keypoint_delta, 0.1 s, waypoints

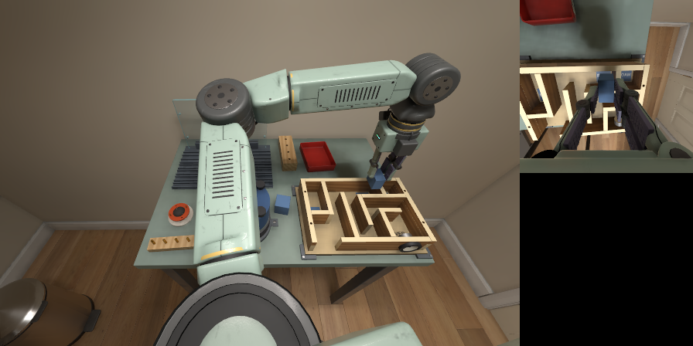R 321 407 365, 10 100 0, 100 -10 0, 26. Base. Head -14 49. Camera 543, 0 75 66, 100 0 0

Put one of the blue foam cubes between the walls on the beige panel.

R500504498505500500496500501 B500500500 E503501
